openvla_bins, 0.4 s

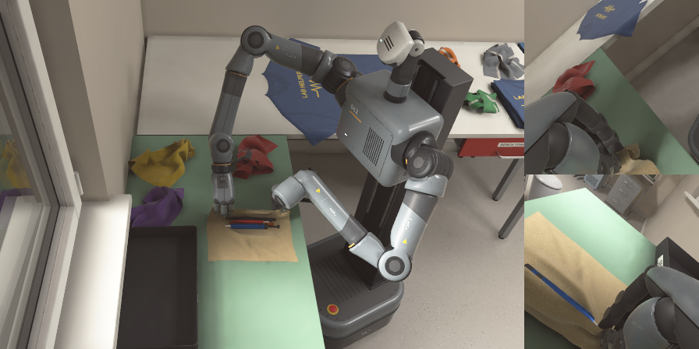R -114 116 1681, -7 70 71, 8 72 -69, 0, tips 16 41 122, 24 53 125, 6 52 124, -13 48 121. L 70 114 1702, -8 70 71, 8 72 -69, 0, tips 16 -45 120, 24 -56 124, 6 -56 123, -13 -53 121. Base. Camera 2133, 8 -69 -72

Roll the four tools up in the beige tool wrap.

129 137 118 130 126 127 0 128 128 128 128 128 128 128 128 128 128 128 128 130 137 117 127 126 128 0 128 128 128 128 128 128 128 128 128 128 128 128 128 128 128
